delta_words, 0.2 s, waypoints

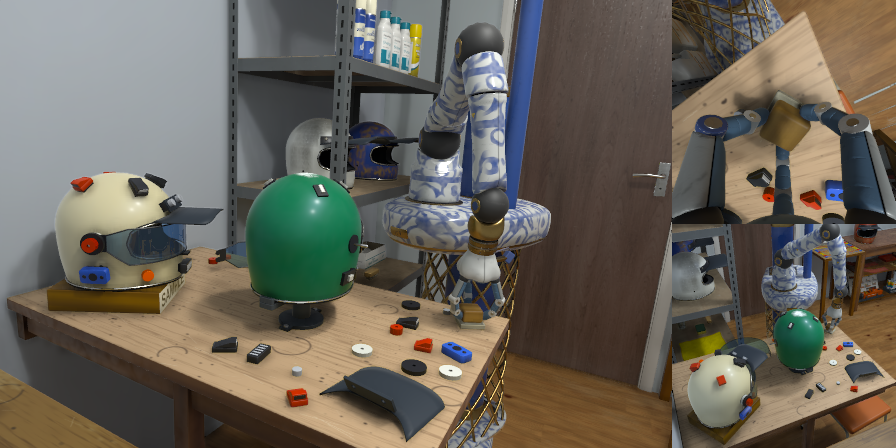R 323 394 987, 0 99 17, -1 17 -99, 43, tips 0 -27 145, 27 13 145, -28 14 146. Base. Camera 429, 1 21 98, 100 -5 0

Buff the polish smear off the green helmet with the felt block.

R right 0 close 15t500520491i467487482m534485481 B500500500
